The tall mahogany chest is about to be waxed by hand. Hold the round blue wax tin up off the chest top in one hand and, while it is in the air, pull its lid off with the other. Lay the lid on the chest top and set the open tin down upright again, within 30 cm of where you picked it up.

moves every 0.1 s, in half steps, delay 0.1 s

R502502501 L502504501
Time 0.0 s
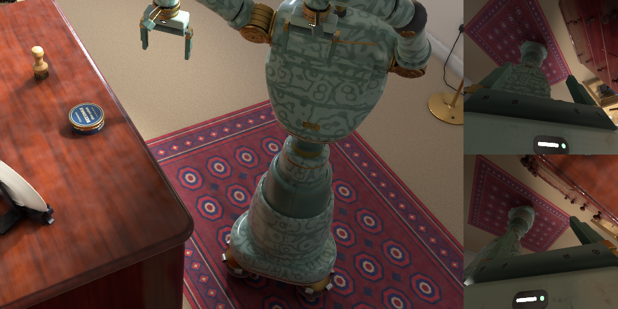C548 R475779589500600500404501527110e477758654 L568762572499600501403499526110e632738588

R490506496496500502500 L494510498495504506500
R471512491490498502500 L481522491488512516500
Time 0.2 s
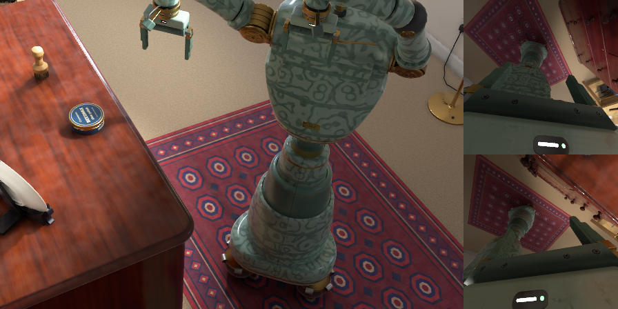C548 R474779589500600498404500527110e477759654 L567763572498600499404498527110e632739587

R455520485485496502500 L469528487485516524500
R446522480480494504500 L464528487484516528500
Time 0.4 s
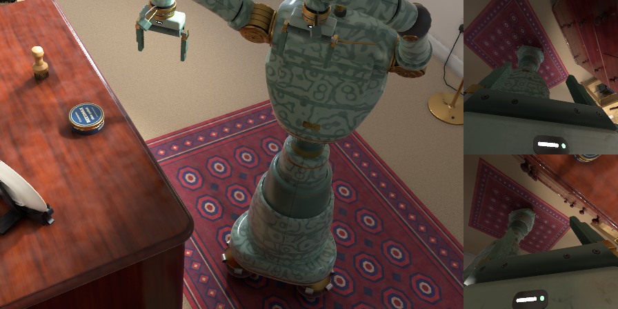C548 R469781588499600493403501526110e475762655 L564765571489599494406492533110e636740583

R440524477478494504500 L465528488484516528500
R439524479478494504500 L467528490484518528500
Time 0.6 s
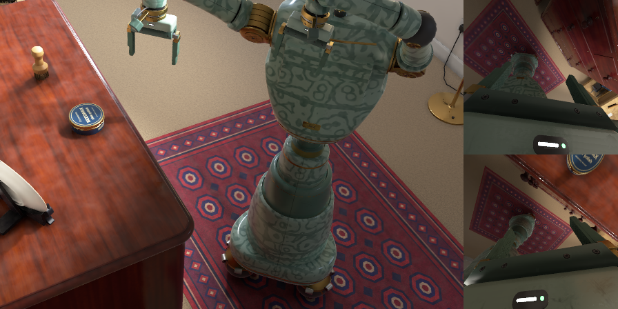C548 R463783585498599485403502523110e472766655 L560768569479597489409485539110e639742579

R440524480478494504500 L468526488485518527500
R440524480478494504500 L466526487485518527500
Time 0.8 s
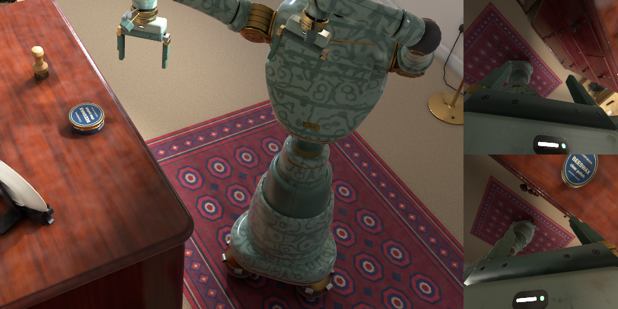C548 R456786583497597477402502521110e471770656 L557771568468594485414478546110e641745574

R439526479478494504500 L466526487484516528500
R440526480478494504500 L465528488482516527500
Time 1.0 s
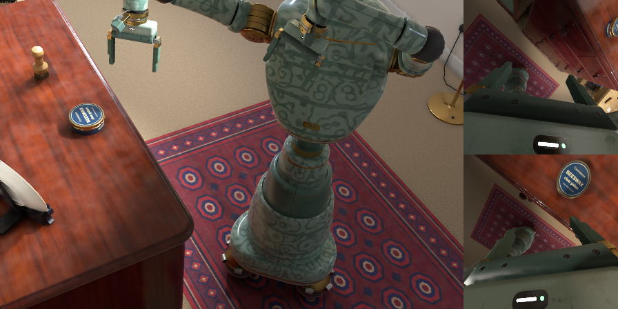C548 R450788581497595469402502519110e469774657 L553774566458589482419473553110e644749570

R443528480478496504500 L467526490482518527500
R443532480478496504500 L468526488485518527500
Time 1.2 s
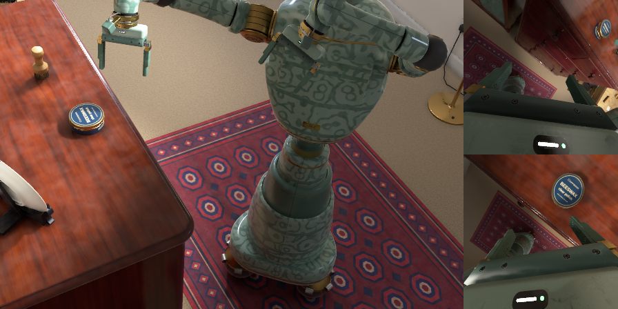C548 R443791579496592462401503517110e468778658 L549776565448583479426469560110e645752567

R445534481478494504500 L468526488485518527500
R448536481479494506500 L466526487484516528500
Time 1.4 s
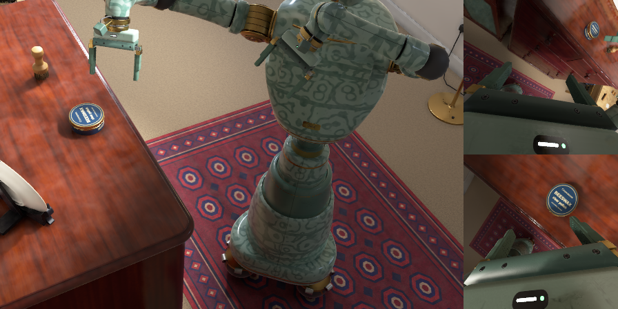C548 R437795576495589454401502514110e467781659 L546779563439576478433466566110e647757563

R451538484479496506500 L467526490484516528500
R455536485479496506500 L467526490483516525500
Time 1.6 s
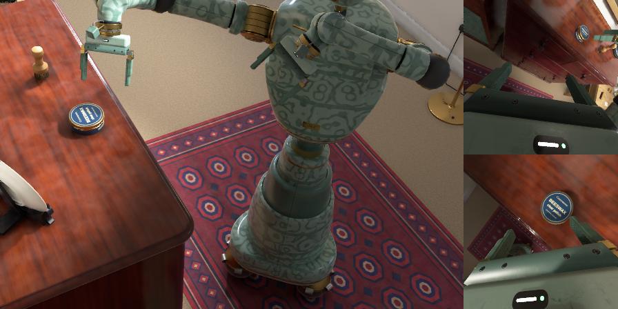C548 R432799574494585448401501513110e466784660 L542781562430568477441464572110e648762560

R461534487480496504500 L467526490483518525500
R465532488485496502500 L467526490484518528500
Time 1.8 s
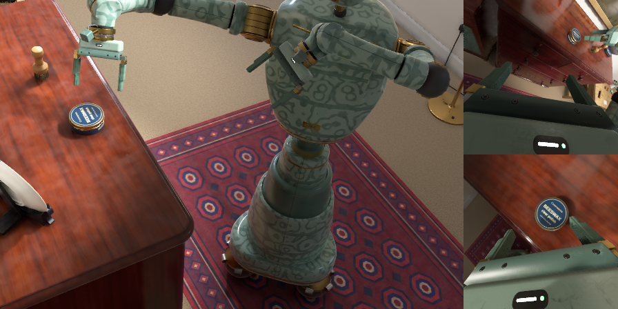C548 R427802573494581442401501511110e465787661 L538784561423560478449463578110e649767557

R469528489487496502500 L469524489484516528500
R477524490487496502500 L472522489483516525500
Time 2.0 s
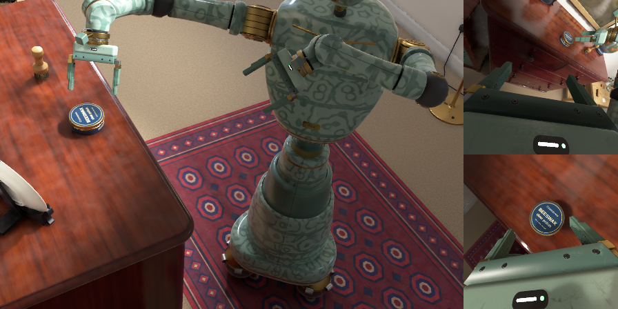C548 R424805572494578438400500510110e465789661 L534786560416550479458464583110e649773554

R484516494 L478518494489512519500
R493508499496500502500
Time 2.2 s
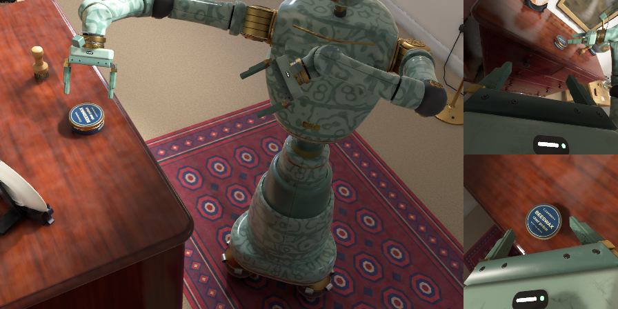C548 R422807571495576435400500509110e465790662 L532788559412543481465465587110e649778553

hold
hold
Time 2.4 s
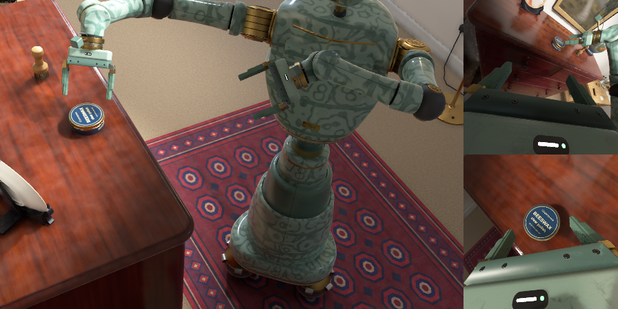C548 R421807571494576435400500509110e465790662 L531789559411542481465465587110e649778553

hold
hold
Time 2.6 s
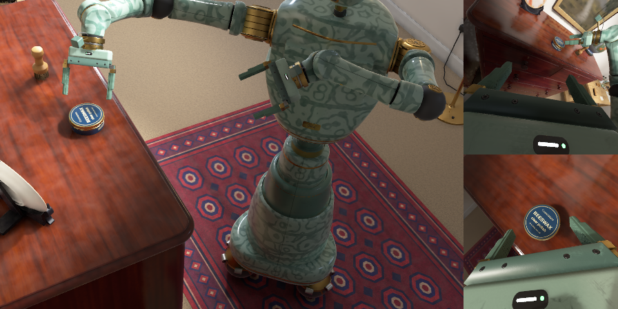C548 R422807571494576435400500509110e465790662 L532789559411542481465465587110e649778553

hold
R502504501 L502504501
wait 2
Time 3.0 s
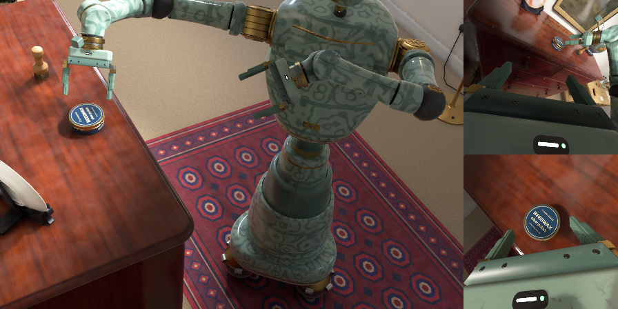C548 R422807571494576435400500509110e465790662 L532789559411542481465465587110e649778552

R501504498
R502520486
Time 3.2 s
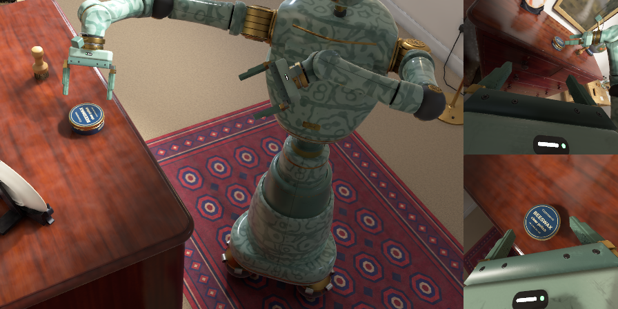C548 R422807571494576435400500509110e465790662 L532789559411542481465465587110e649778552

R500538473
R499546467
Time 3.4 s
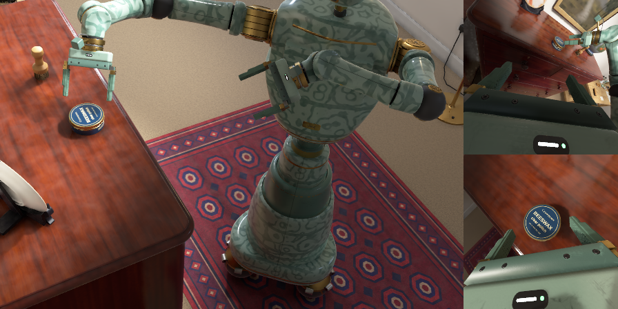C548 R422810569494576435400500509110e465791661 L532789559411542481465465587110e649778553

R499544470
R498536477
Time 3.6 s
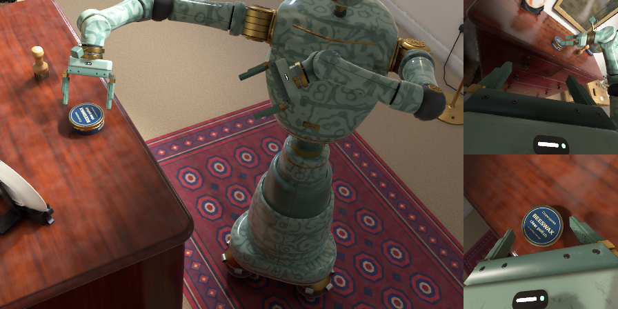C548 R421815565494576435400500509110e465791658 L532789559411542481465465587110e649778552

R500526484 L502502501
R502514491
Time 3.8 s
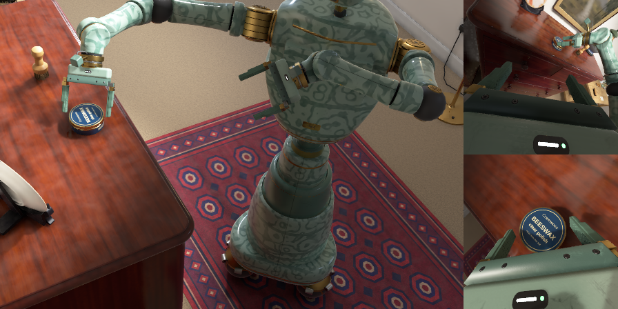C548 R421818563494576435400500509110e465792657 L532789559411542481465465587110e649778552

hold
hold
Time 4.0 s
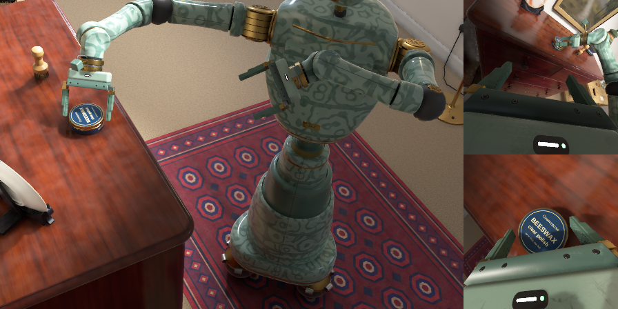C548 R421819562494576435400500509110e465792657 L532789559411542481465465587110e649778552

R500500503500500500460
R499500502500500500460
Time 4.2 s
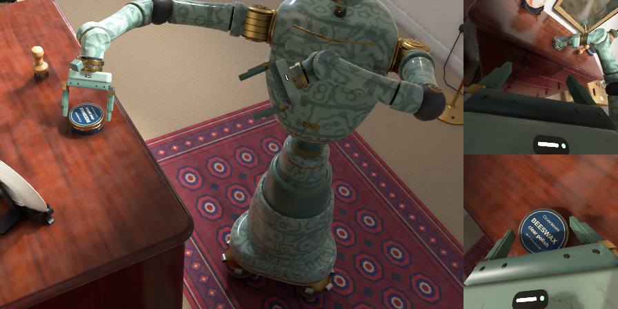C548 R421819562494576435400500509107e465792657 L532789559411542481465465587110e649779552

R500502500500500500460
R503502500500500500490
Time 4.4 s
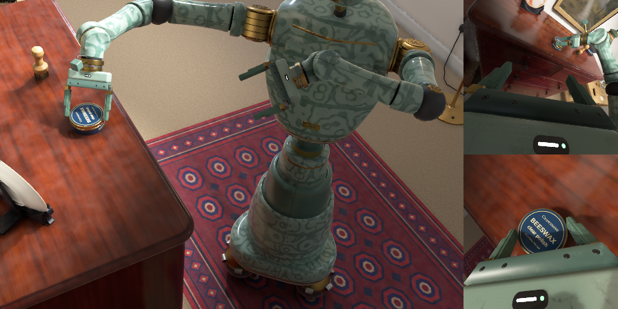C548 R421819563494576435400500509097e465792657 L532789559411542481465465587110e649779552

R502502501500500500490
R502502501500500500490
hold
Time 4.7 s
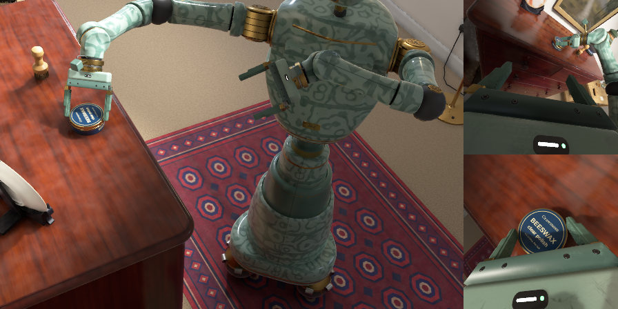C548 R421819563494576435400500509097e465792657 L532789559411542481465465587110e649779552

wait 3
R503476500500498500500e504484495 L490508496493506508500
R510452498500496500500e503472487 L480516493488510516500
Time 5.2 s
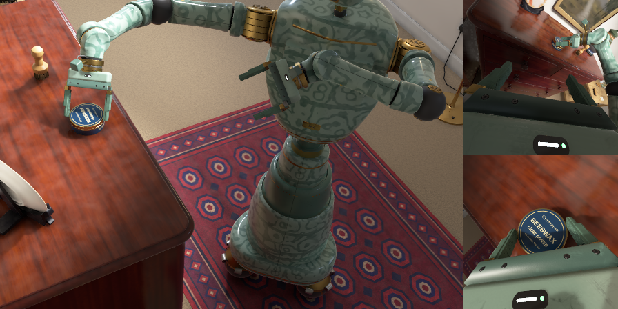C548 R421819563494576435400500509097e465791656 L531789559411541481466465587110e649780552

R535438496500494500500 L477520493487512521500
R562440493500490500500 L478520494489512519500
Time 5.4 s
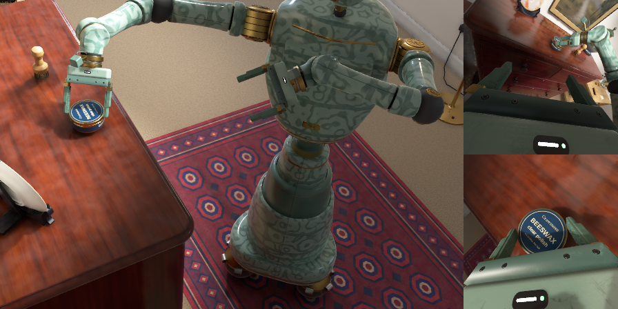C548 R422813562495576435400500507097e465788656 L529791558408535484472467590110e649786551

R583452493500488500500 L478520494487514521500
R594472489500488500500 L478520494487514521500
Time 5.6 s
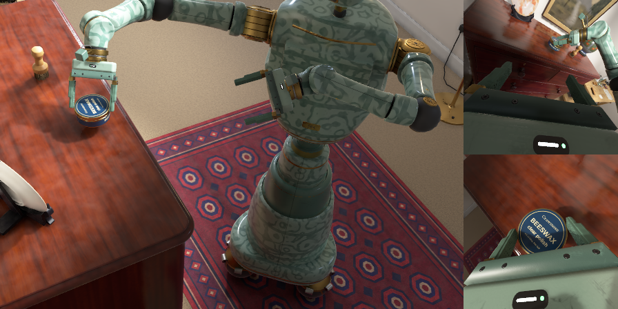C548 R430806561498576435400500503097e465787657 L526793557405527487478469593110e648791550

R598484488500488500500 L477520493487512521500
R601486487498486499500 L477518493487512521500
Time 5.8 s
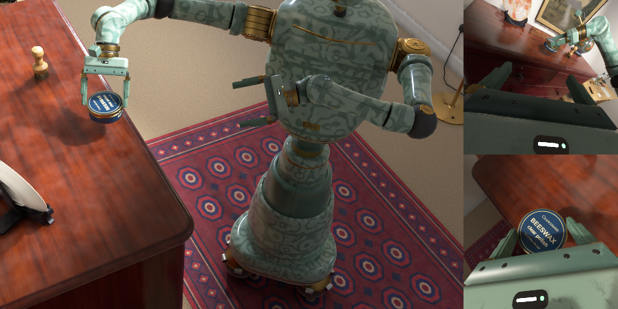C548 R440804560500576435400499499097e465787659 L524795556402519491485473595110e647798550

R603486489498486499500 L478518492487512521500
R603486489500486500500 L480520493489512519500
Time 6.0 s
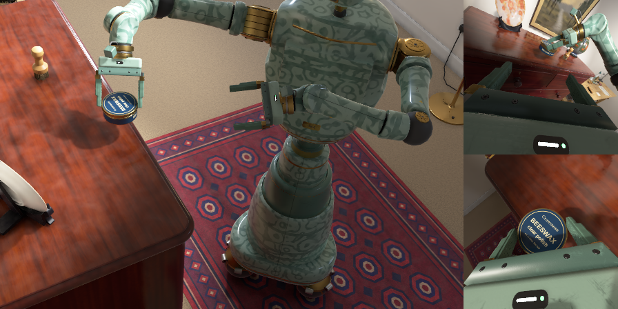C548 R451803558504576435400500494097e465788660 L521797555401512494492477597110e646803550

R601486487500486500500e504480493 L478520494489512519500
R601486487500488500500 L477518493487512521500
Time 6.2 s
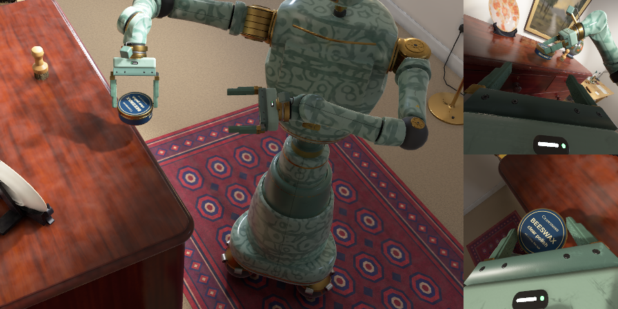C548 R462801557506576435401499489097e466786659 L518799554400505498498480598110e644808550

R598486488500488500500 L477518493487512521500
R597486489500488500500 L477520493487512521500
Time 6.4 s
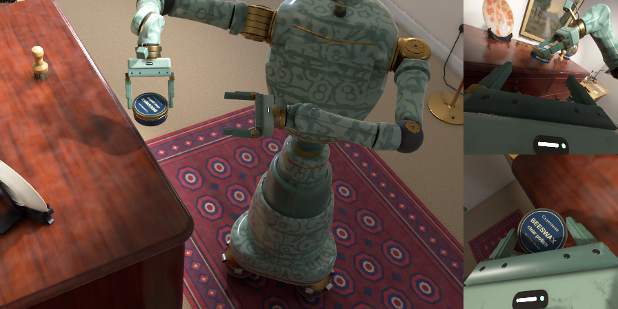C548 R472799555509576435401499485097e466784657 L516801554400497503503485599110e641811551

R586488490500488497500 L478520492489512519500
R576488492500490497500 L480520493489512519500e467502508
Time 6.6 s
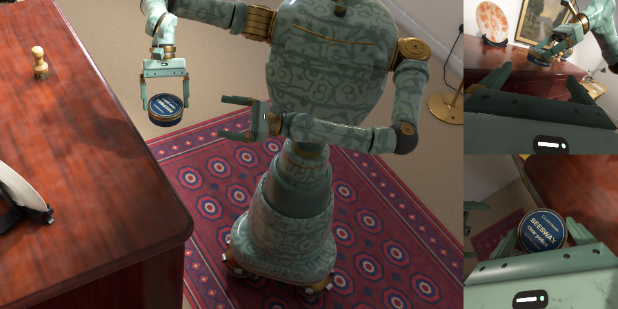C548 R482798554512576436402499481097e466783655 L513803553401490508509490599110e639813552

R562492493500492500500 L480518493489512519500e467504511
R549494495500494500500 L481516494490510518500e465506512
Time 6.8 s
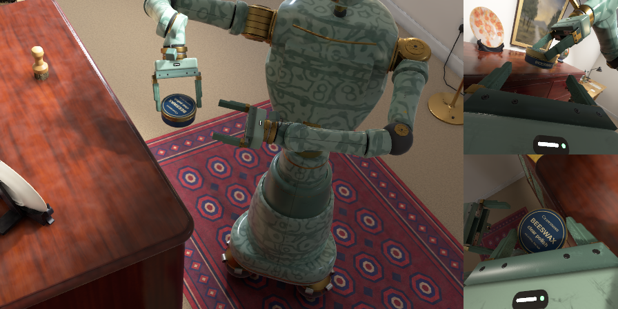C548 R490796553515576437403500478097e467781653 L511805552402483513514495599110e635814553

R528496498 L490512499494506510500
hold
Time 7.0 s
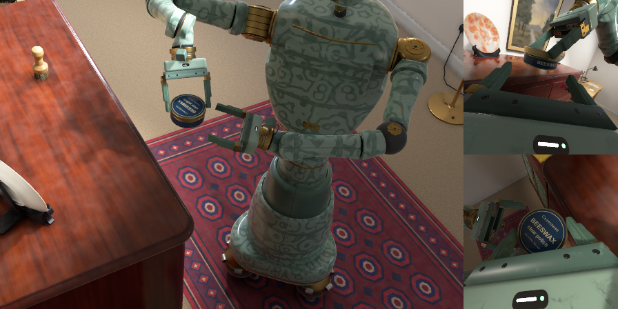C548 R494796552516576437403500476097e467780652 L509806551404478517518499598110e632815555

L502500501
hold
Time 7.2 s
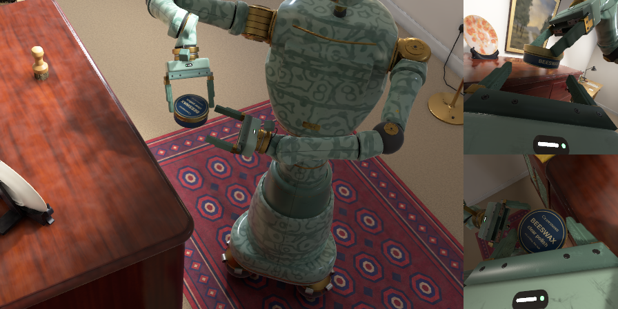C548 R494796552516576437403500476097e467780652 L509806551404478517518500598110e632815555

R502502501
hold
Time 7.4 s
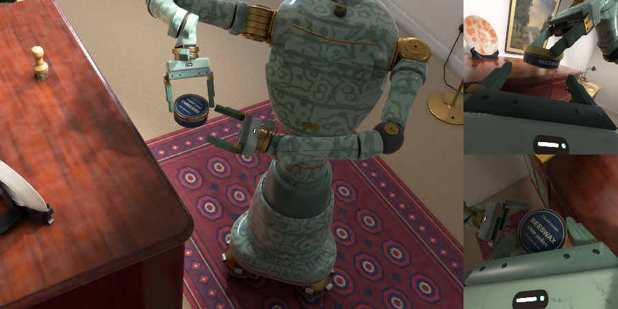C548 R494796552516576437403500476097e467780652 L509806551404478517518500598110e632815555

L486496504
L460486510
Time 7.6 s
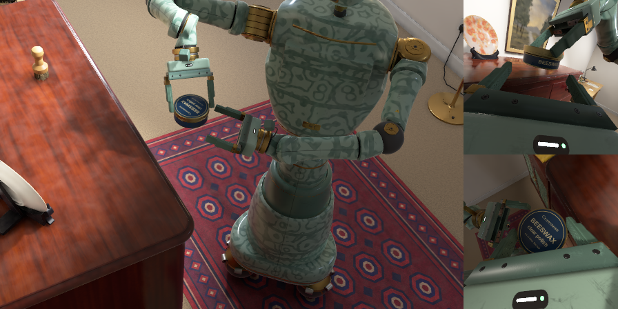C548 R495796552516576437403500476097e467780652 L509806551404478517518500598110e631814555

L439480516
L433480516500500500500
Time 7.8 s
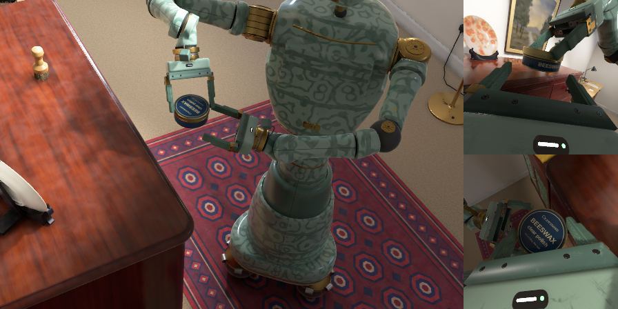C548 R495796552516576437403500476097e467780652 L503804552404478518518500598110e624812557

L443484514
L458490509
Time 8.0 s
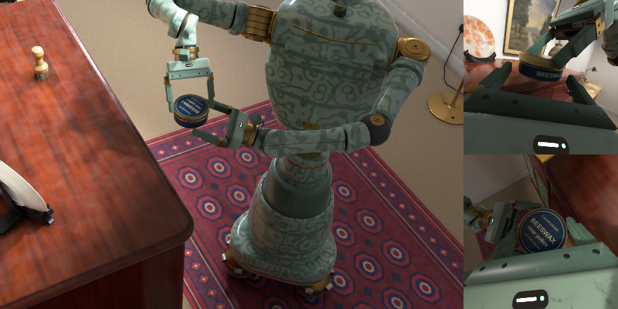C548 R494796552516576437403500476097e467780652 L496802554404478518518500598110e617810561

L475494505
L489498504
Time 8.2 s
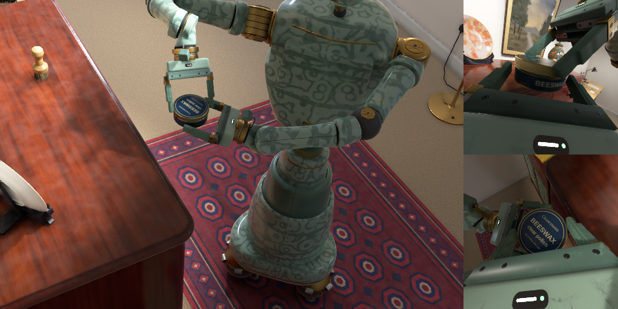C548 R494796552516576437403500476097e467780652 L492801554404478518518500598110e614809563

hold
hold
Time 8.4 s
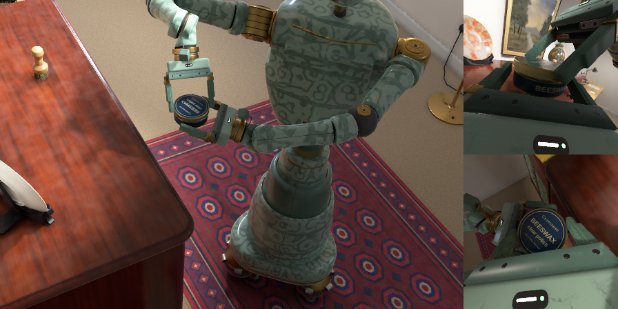C548 R495796552516576437403500476097e467780652 L491801555404478518518500598110e613809564

L503502500500500500460
L502502501500500500460
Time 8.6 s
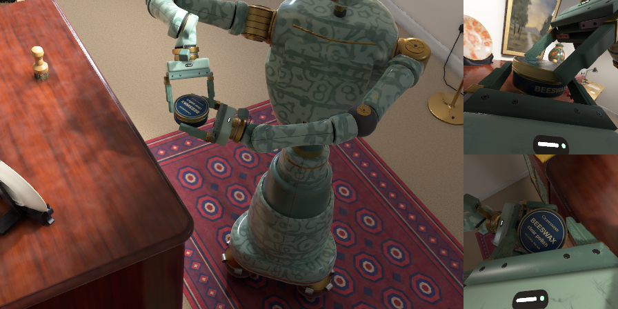C548 R495796552516576437403500476097e467780652 L491801555404478517518500598110e613809564

L500502500500500500460
L502500501499500502490
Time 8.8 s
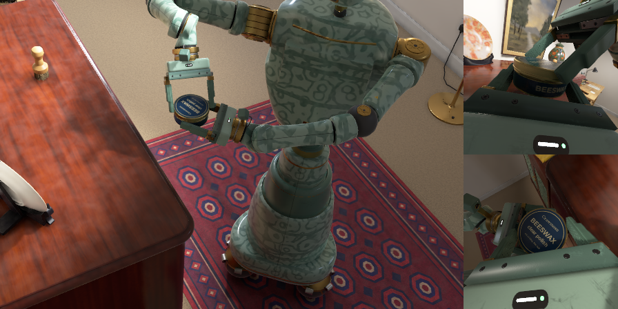C548 R495796552516576437403500476097e467780652 L491801554404478517518500598091e613809564

L502500501500500500490
R502500501 L502502501500500500490
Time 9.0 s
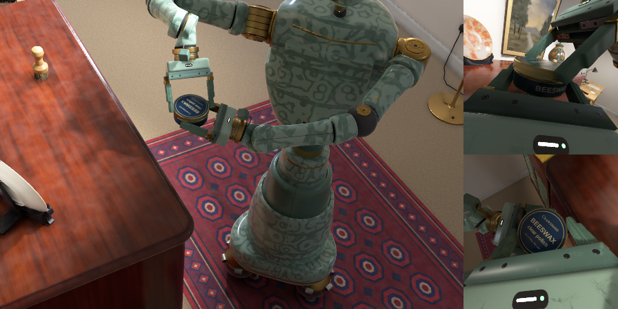C548 R494796552516576437403500476097e467780652 L491801554404477517518500598091e613809564

hold
hold
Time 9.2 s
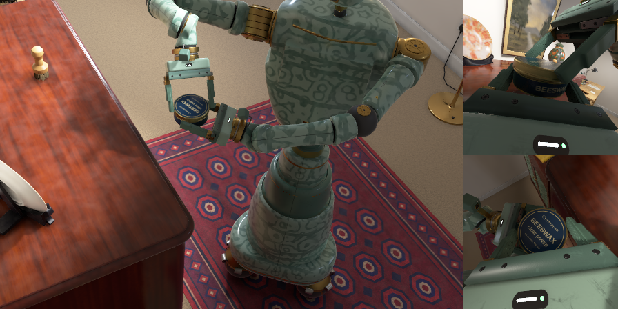C548 R494796552516576437403500476097e467780652 L491801554404478517518500598091e613809564

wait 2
R502494501
R502488501
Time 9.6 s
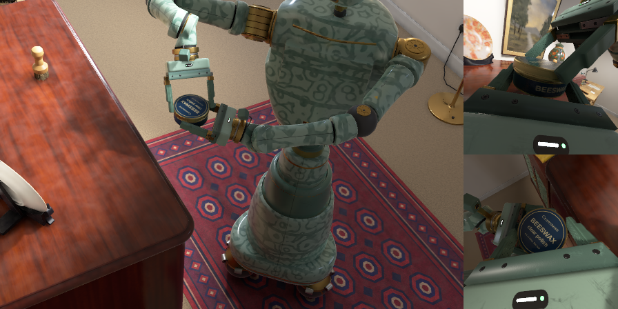C548 R494796552516576437403500476097e467780652 L491801554404477517518500598091e613809564

R502482501 L502502501
R502476501
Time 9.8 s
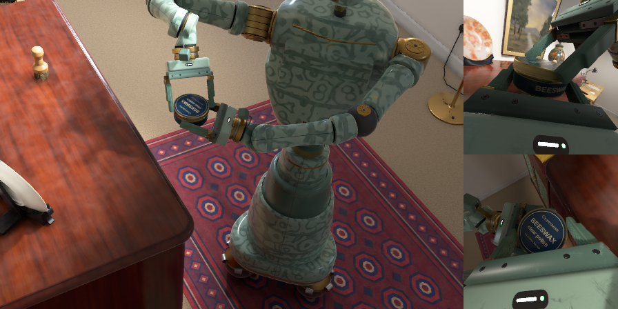C548 R494795552516576437403500476097e468779651 L491800554404477517518500598091e613808564

R502468501
R502472504
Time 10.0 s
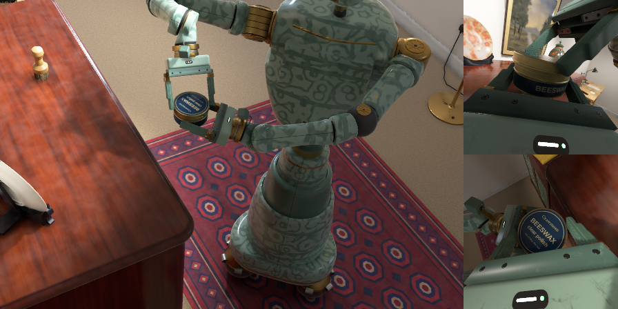C548 R494791552516576437403500476097e468778651 L491801554404478517518500598091e613809564

R502476501
R502478501
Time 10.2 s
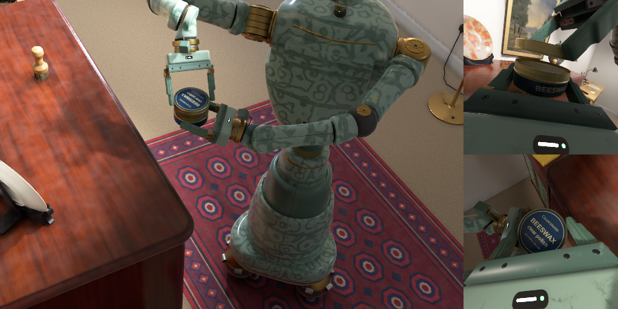C548 R494788552516576437403500476097e468777650 L491801554404478517518500598091e613809564

R502486501
hold
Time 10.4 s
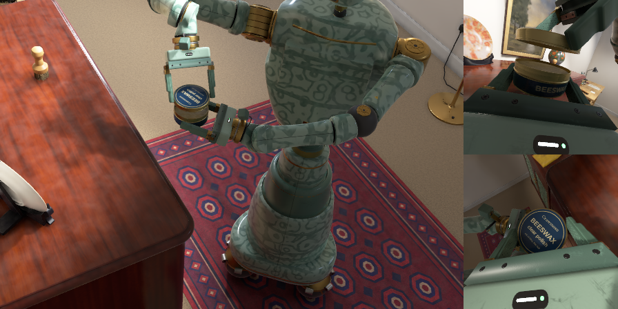C548 R494786552516576437403500476097e469776650 L491801554404478517518500598091e613809564

hold
R502502501
R496502499
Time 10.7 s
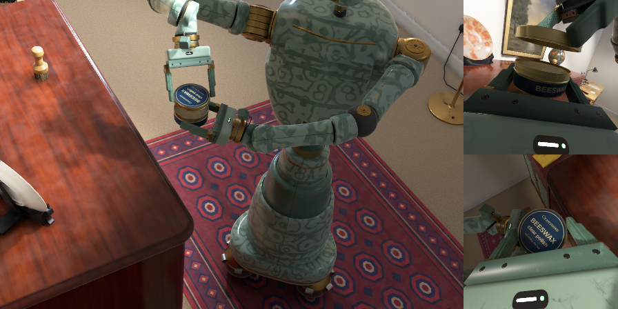C548 R494786552516576437403500476097e469776650 L491801554404478517518500598091e613809564

R467500490
R435500478500504500500
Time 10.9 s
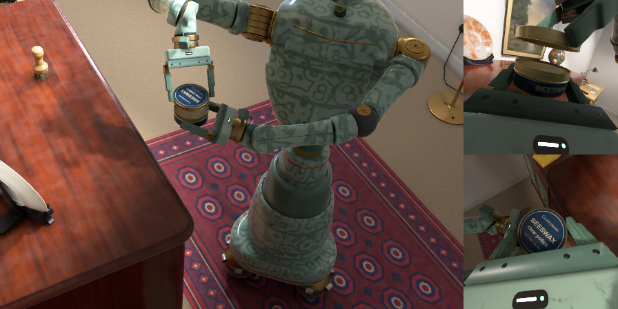C548 R492786551516576437403500476097e469776650 L491801554404478517518500598091e613809564

R410502469500510500500e506488487
R400504466499514502500
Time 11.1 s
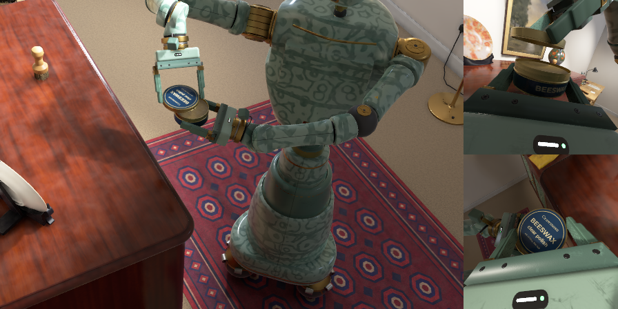C548 R482786548514576437402501479097e469776648 L491801554404478517518500598091e613809564

R400512466499516502500
R404526467500518500500
